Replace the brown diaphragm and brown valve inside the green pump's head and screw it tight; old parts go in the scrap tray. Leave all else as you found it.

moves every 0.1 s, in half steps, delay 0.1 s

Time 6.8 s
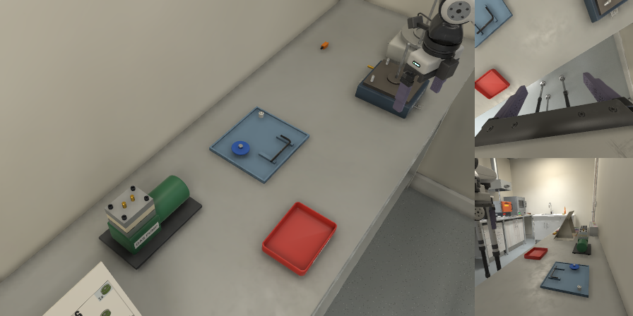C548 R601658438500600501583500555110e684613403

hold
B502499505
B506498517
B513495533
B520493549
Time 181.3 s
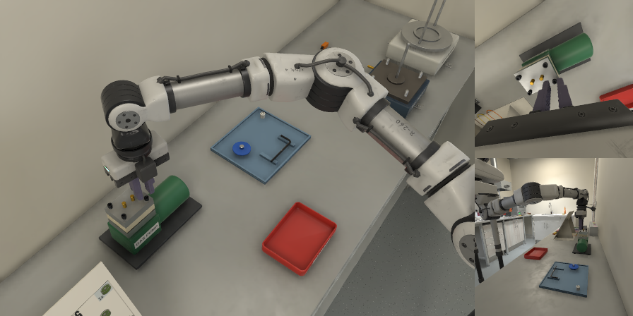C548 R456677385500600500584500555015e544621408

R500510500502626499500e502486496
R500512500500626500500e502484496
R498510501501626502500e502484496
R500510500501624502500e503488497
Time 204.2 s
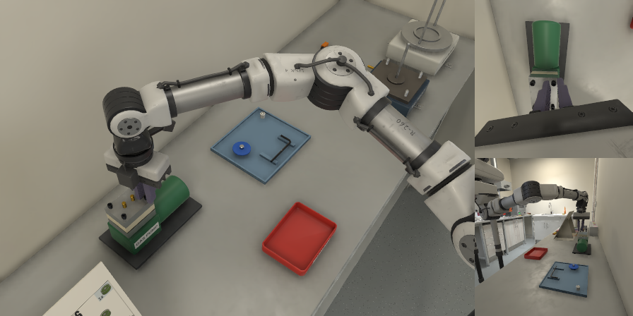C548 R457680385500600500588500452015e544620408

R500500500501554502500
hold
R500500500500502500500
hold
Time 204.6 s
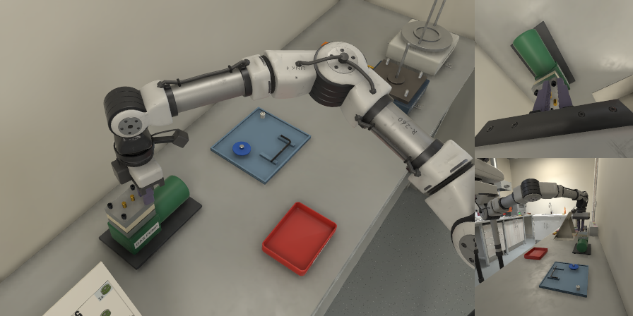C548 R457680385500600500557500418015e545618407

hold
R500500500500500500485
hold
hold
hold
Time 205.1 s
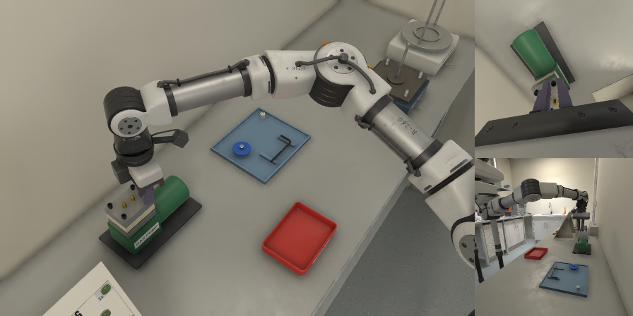C548 R457680385500600500556500417010e544618407

R500500500500490500500e500494497
R500500500500450500500e499498498
R500500500500404500500
R500500500499378498500
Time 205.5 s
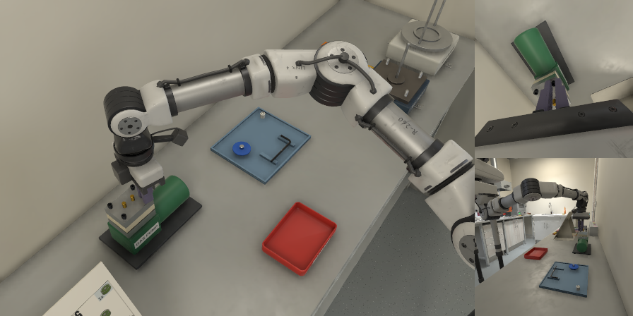C548 R457680385500600500566500425008e544618407

R500500500499372498500e498518504
R500500500497372500500
R500500500497372500500e501514504
R500500500497372500500
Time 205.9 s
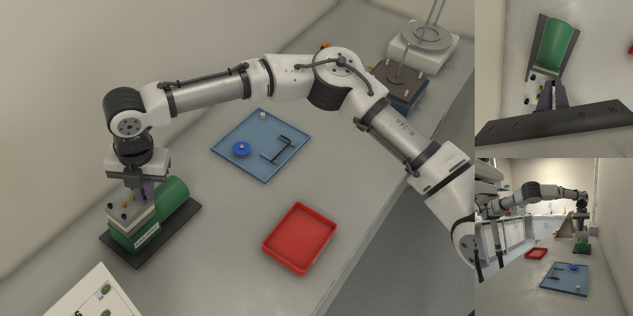C548 R457680385500600500600500502008e544621408

R500500500498372501500e501512504
R500500500498372501500
R500500500498372501500e500508503
R500500500499370498500
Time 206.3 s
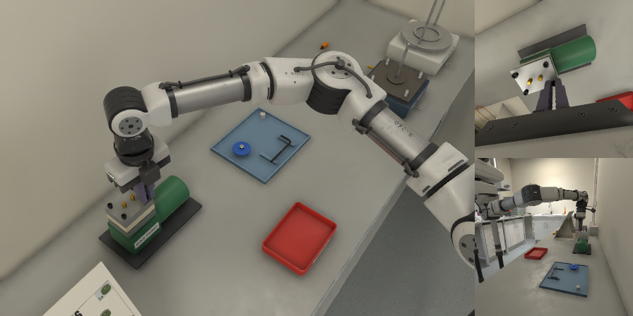C548 R457680385500600500562500579008e544624409

R500500500499370498500e497512500
R500502500499372498500
R499502498497372500500e497508500
R499502498497372500500
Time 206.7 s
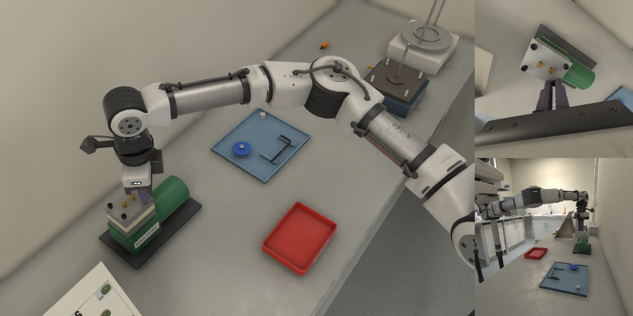C548 R457680385500600500478500597008e544627409

R499502498497372500500
R499502498498372501500e498508501
R499502498497370500500
R499502498497370500500e501508502
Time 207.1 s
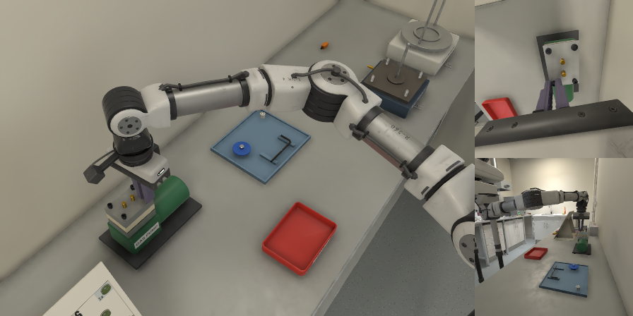C548 R457680385500600500410500544008e543629409

R500502497497372500500
R500502497497372500500e501506502
R500502497497370500500
R500502497497370500500e501506502
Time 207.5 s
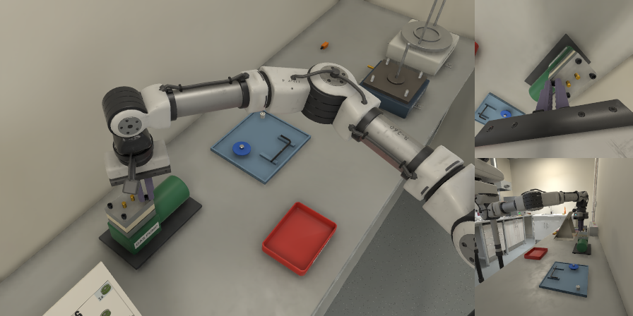C548 R457680385500600501409501458008e543631410

R502502499497372500500
R502502499497372500500e498508501
R502502499497380500500
R502502499497420500500
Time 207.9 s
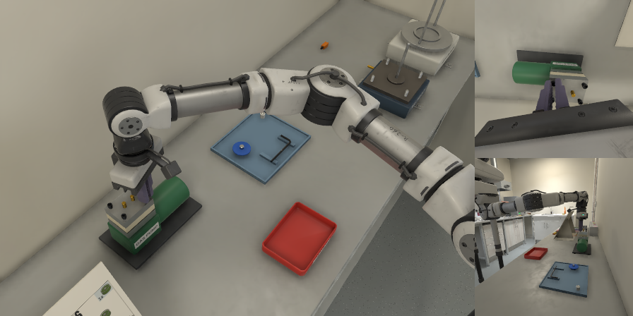C548 R457680385500600501476501403008e543632410

R502502499499466498500
hold
hold
R502502499499502498510
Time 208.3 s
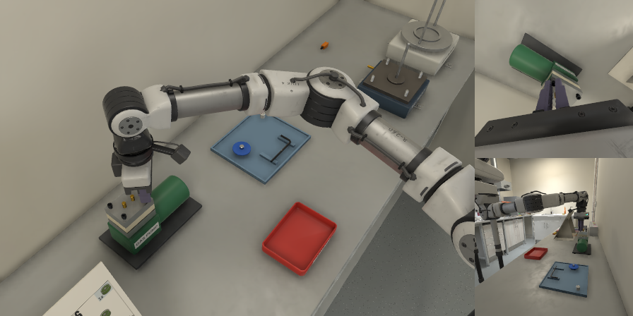C548 R457680385500600500512500401008e543633410

R502502499499502498507
hold
hold
R500500500500508500500e503490500
R500500500500550500500e503488500
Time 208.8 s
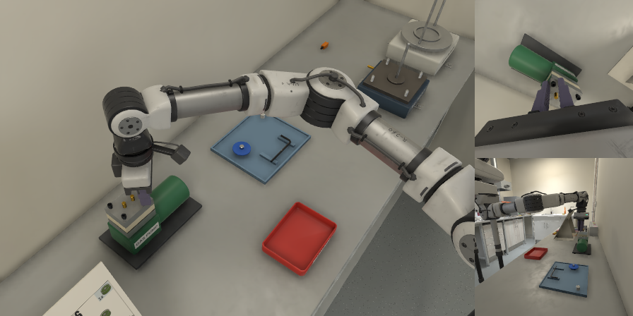C548 R457680385500600500511500401018e543633410

R500498500503596500500
R500500500502622499500
R500500500502628499500e499496498
R500500503501628502500
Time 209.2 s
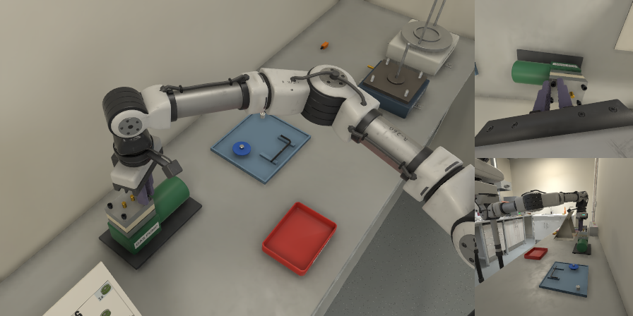C548 R457680385500600500459500409015e543632410

R500498500503628500500e502484499
R500500500503628500500
R499500498502628499500e500490497
R500500500500628500500
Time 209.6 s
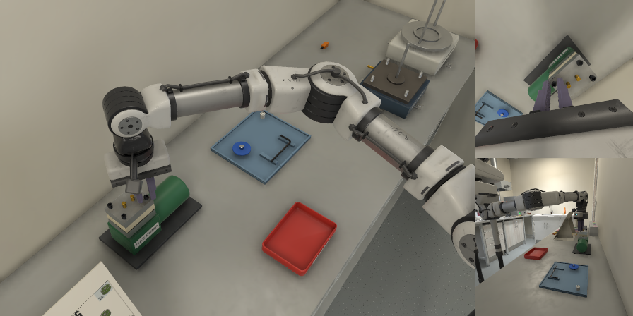C548 R457680385500600500403500475015e543630410

R500500500501630502500e504492502
R501500502503630500500
R500500500502628499500e500486497
R500500500502628499500
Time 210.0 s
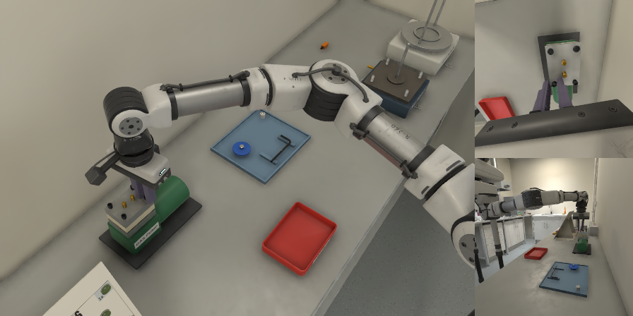C548 R457680385500600500420500560015e544629410

R500500500502628499500e500488497
R500500500501628502500
R500500500501628502500e502484499
R500500500503628500500
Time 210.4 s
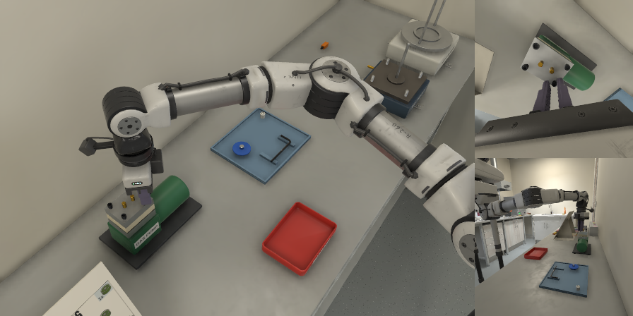C548 R457680385500600500496500600015e544627409

R500498500502628499500e499486496
R500500500500628500500e500486497
R498500501501630502500
R500500500501630502500e503482497
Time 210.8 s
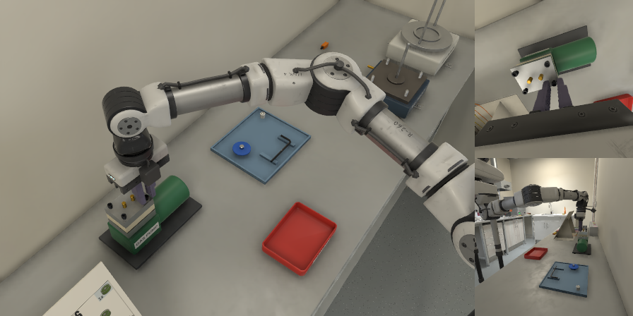C548 R457680385500600500575500567015e544624409

R500500500502628499500
R500498500502628499500e501484494
R500500500500628500500
R500500500501628502500e505478496
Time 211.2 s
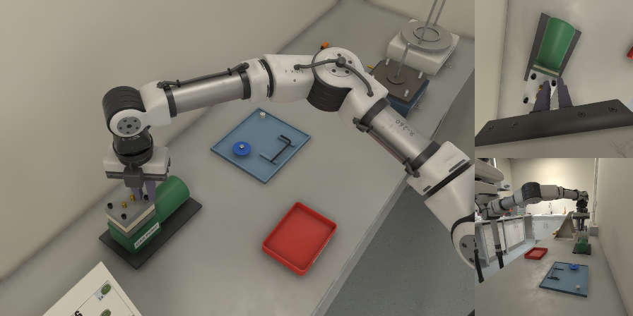C548 R457680385501600500599499483015e544621408

R501500502503620500500
R500500500502580499500
R500502500500534500500
R500500500
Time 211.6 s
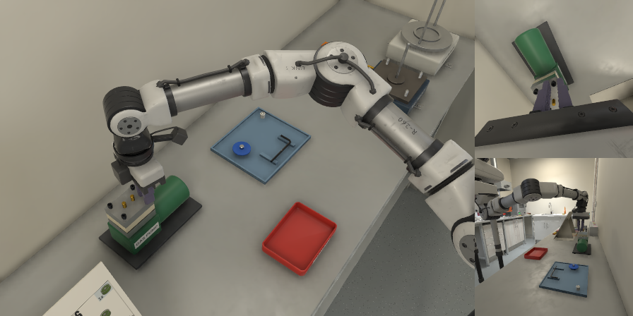C548 R457680385500600500559500419015e544618407

hold
hold
hold
R500500500500500500485
hold
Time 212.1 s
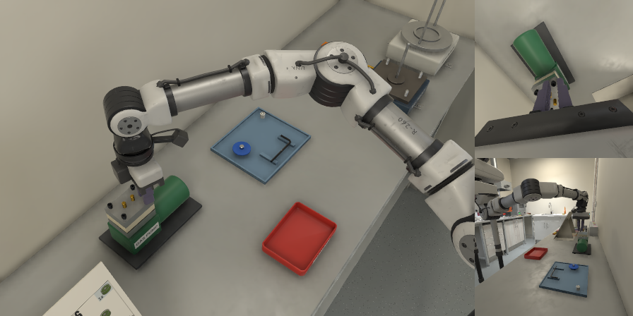C548 R457680385500600500557500418015e544618407

R500500500
hold
hold
hold
R500500500500492500500
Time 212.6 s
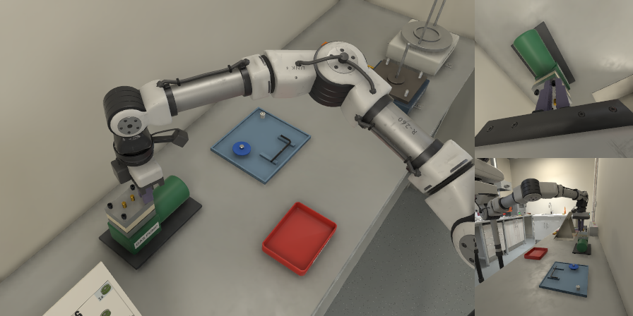C548 R457680385500600500557500418009e544618407

R500500500500450500500e498504501
R500500500499404498500
R500500500497378500500e499518506
R500500500497372500500
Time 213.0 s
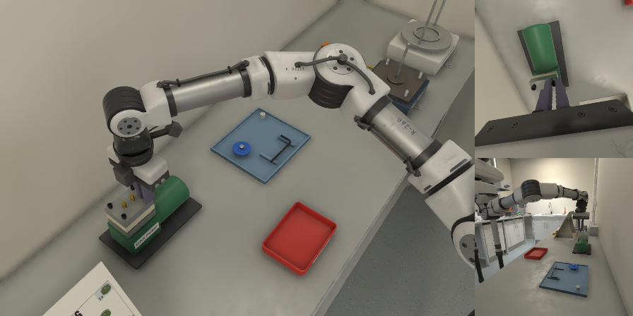C548 R457680385500600500586500449009e544619407

R500500500497372500500e501514504
R500500500497372500500
R500502500498372501500e501512504
R500502500498372501500
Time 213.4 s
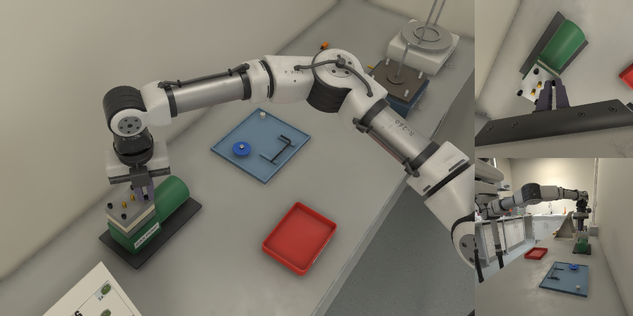C548 R457680385500600500594500535009e544622408

R500502500500372500500e496512501
R500502500499372498500
R500502500499370498500e498512501
R500502500497370500500
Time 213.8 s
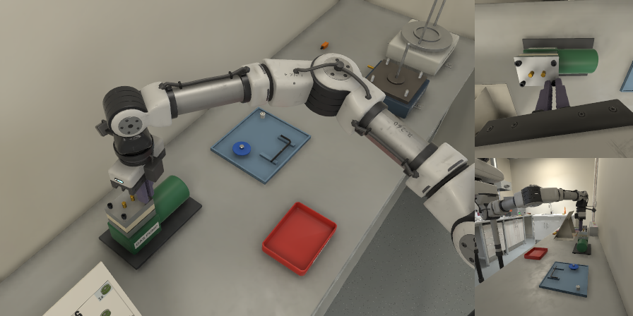C548 R457680385500600500532500595009e544625409

R500502500497372500500e498510501
R500502500497372500500
R500502500500372500500e497506500
R499502498497372500500
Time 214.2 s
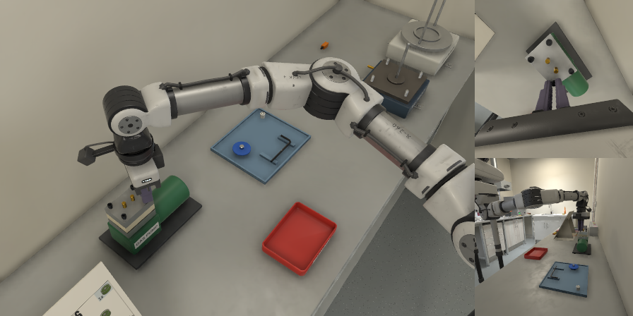C548 R457680385500600500447500585009e544628409

R499502498497372500500e497508500
R499502498497372500500
R500502500498370501500e498506501
R500502500498370501500
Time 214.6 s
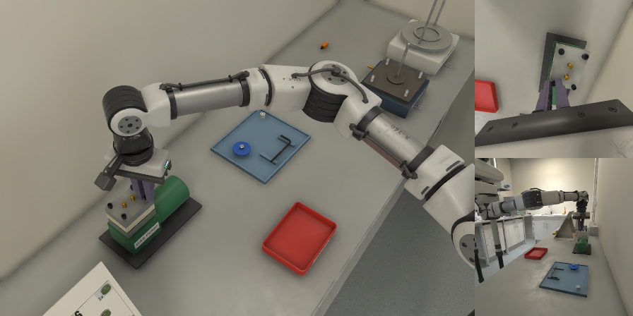C548 R457680385500600500401500512009e543629410

R500500500498372501500e498506501
R500500497497372500500
R500498497497372500500e500504500
R500498497497372500500
